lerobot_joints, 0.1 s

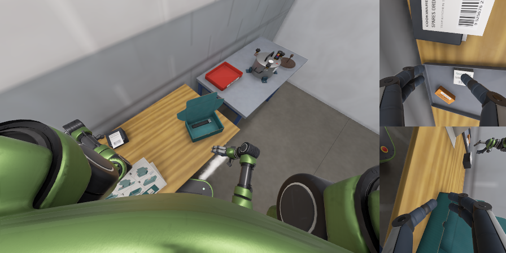R joints 14 -19 107 20 -89 -92, 361 -125 122, 17 85 -50, 10 49 87, 21, tips 0 -20 146, 12 18 147, -12 18 147. L joints 60 16 78 -16 -114 -21, 297 669 119, 12 30 -95, -74 -61 -29, 70, tips 0 44 145, 12 -43 147, -12 -43 146. Torso joints 766. Base. Camera 95 9 953, 46 6 -89, 12 -99 0
{"right_j1.pos": 13.6, "right_j2.pos": -18.9, "right_j3.pos": 107.4, "right_j4.pos": 20.1, "right_j5.pos": -89.3, "right_j6.pos": -92.4, "right_grip.pos": 16, "right_thumb_x.pos": 0.0, "right_thumb_y.pos": -19.6, "right_thumb_z.pos": 145.6, "right_index_x.pos": 11.5, "right_index_y.pos": 18.3, "right_index_z.pos": 146.5, "right_middle_x.pos": -11.5, "right_middle_y.pos": 18.2, "right_middle_z.pos": 146.7, "left_j1.pos": 60.4, "left_j2.pos": 16.5, "left_j3.pos": 78.4, "left_j4.pos": -15.9, "left_j5.pos": -113.7, "left_j6.pos": -20.7, "left_grip.pos": 55, "left_thumb_x.pos": 0.0, "left_thumb_y.pos": 43.8, "left_thumb_z.pos": 145.1, "left_index_x.pos": 11.5, "left_index_y.pos": -42.9, "left_index_z.pos": 146.7, "left_middle_x.pos": -11.5, "left_middle_y.pos": -42.9, "left_middle_z.pos": 146.3, "t1.pos": 766.3, "forward.pos": 0.0, "left.pos": 0.0, "turn_left.pos": 0.0}

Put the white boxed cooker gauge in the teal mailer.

{"right_j1.pos": 13.6, "right_j2.pos": -18.8, "right_j3.pos": 107.3, "right_j4.pos": 20.1, "right_j5.pos": -89.4, "right_j6.pos": -92.4, "right_grip.pos": 16, "right_thumb_x.pos": 0.0, "right_thumb_y.pos": -19.6, "right_thumb_z.pos": 145.6, "right_index_x.pos": 11.5, "right_index_y.pos": 17.6, "right_index_z.pos": 146.5, "right_middle_x.pos": -11.5, "right_middle_y.pos": 18.5, "right_middle_z.pos": 146.8, "left_j1.pos": 63.6, "left_j2.pos": 16.4, "left_j3.pos": 77.5, "left_j4.pos": -15.3, "left_j5.pos": -113.5, "left_j6.pos": -22.6, "left_grip.pos": 56, "left_thumb_x.pos": 0.0, "left_thumb_y.pos": 43.3, "left_thumb_z.pos": 145.1, "left_index_x.pos": 11.5, "left_index_y.pos": -42.8, "left_index_z.pos": 146.7, "left_middle_x.pos": -11.5, "left_middle_y.pos": -43.3, "left_middle_z.pos": 146.3, "t1.pos": 766.3, "forward.pos": 0.0, "left.pos": 0.0, "turn_left.pos": 0.0}
